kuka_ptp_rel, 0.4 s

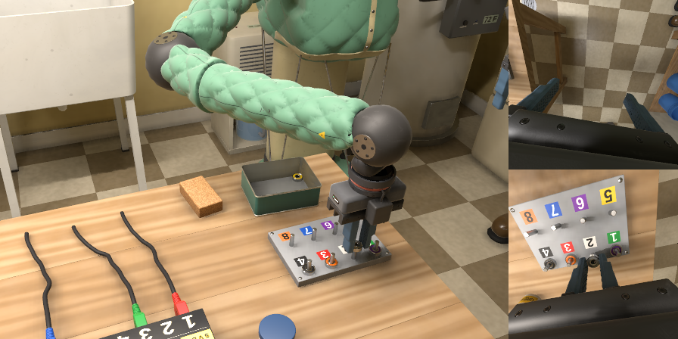R joints 77 40 -69 75 76 -99 25, 947 -329 52, 0 0 -100, -14 99 0, 21. L joints 99 27 -87 90 98 -97 64, 827 31 221, 0 0 -100, 0 100 0, 110. Torso joints 540. Camera 1511 -681 655, -77 23 -59, 26 97 4

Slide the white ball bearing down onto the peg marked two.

R: PTP_REL {A1 -0.54, A2 0.03, A3 -0.03, A4 0.01, A5 -0.27, A6 0.48, A7 -0.05}
R: GRIP(9.6)
